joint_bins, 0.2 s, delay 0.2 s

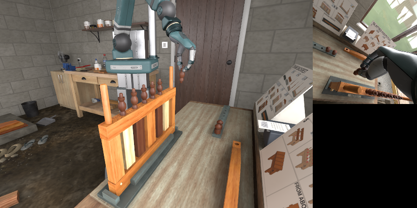R joints -49 19 113 16 -7, 398 409 1121, 0 -11 -99, 58 81 -9, 9, tips 15 34 124, 21 57 125, 4 59 125. Torso joints 756. Base. Camera 1042 437 1199, -92 -21 -34, -21 98 -2

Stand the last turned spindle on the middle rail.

134 128 142 108 138 0 128 128 128 128 128 128 128 128 128 128 128 128 128
